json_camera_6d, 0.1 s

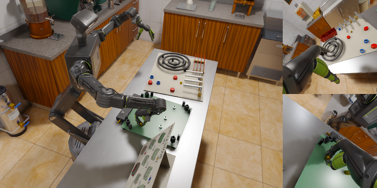R -3 179 1322, -3 75 66, -86 -35 36, 8, tips 14 30 124, 24 53 126, 6 54 125, -10 40 62, -21 40 56. L 29 -434 1696, -3 76 65, -100 -4 0, 96, tips 15 12 123, 21 -106 124, 4 -106 125, -13 -107 122, -28 -104 102. Base. Camera 1948, 3 -76 -65
{"right": {"position": [-0.003, 0.179, 1.322], "rotation": [-0.503, 0.556, -0.662, -0.864, -0.354, 0.359], "gripper": 0.008, "thumb": [0.014, 0.030, 0.124], "index": [0.024, 0.053, 0.126], "middle": [0.006, 0.054, 0.125], "ring": [-0.010, 0.040, 0.062], "little": [-0.021, 0.040, 0.056]}, "left": {"position": [0.029, -0.434, 1.696], "rotation": [-0.026, 0.654, -0.756, -0.999, -0.037, 0.002], "gripper": 0.096, "thumb": [0.015, 0.012, 0.123], "index": [0.021, -0.106, 0.124], "middle": [0.004, -0.106, 0.125], "ring": [-0.013, -0.107, 0.122], "little": [-0.028, -0.104, 0.102]}, "base": [0.000, 0.000, 0.000]}

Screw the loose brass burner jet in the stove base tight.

{"right": {"position": [-0.004, 0.179, 1.322], "rotation": [-0.790, 0.385, -0.477, -0.612, -0.537, 0.580], "gripper": 0.000, "thumb": [0.016, 0.046, 0.119], "index": [0.022, 0.043, 0.121], "middle": [0.005, 0.047, 0.121], "ring": [-0.010, 0.040, 0.059], "little": [-0.021, 0.041, 0.054]}, "left": {"position": [0.029, -0.434, 1.696], "rotation": [-0.025, 0.654, -0.756, -0.999, -0.036, 0.002], "gripper": 0.096, "thumb": [0.015, 0.012, 0.123], "index": [0.021, -0.106, 0.124], "middle": [0.004, -0.106, 0.125], "ring": [-0.013, -0.107, 0.122], "little": [-0.028, -0.104, 0.102]}, "base": [0.000, 0.000, 0.000]}
